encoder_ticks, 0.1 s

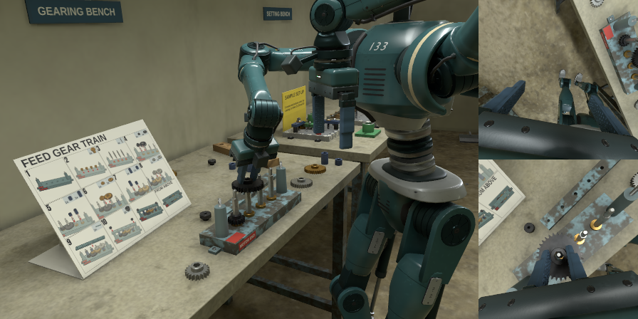R joints 95 -2 -110 85 -93 97 -21, 434 -15 139, 13 -46 -88, -96 -28 0, 27. L joints -14 129 27 129 -55 73 -132, 325 261 307, 0 0 -100, 0 -100 0, 110. Torso joints 484. Base. Camera 618 923 492, -17 -94 -30, -98 19 -6
3133,2025,792,3011,994,3150,1812,27,1889,3514,2350,3514,1423,2882,541,110,484,0,0,2048

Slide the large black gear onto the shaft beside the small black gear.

3125,2022,786,3007,986,3144,1814,0,1889,3514,2349,3515,1423,2881,541,110,485,0,0,2048
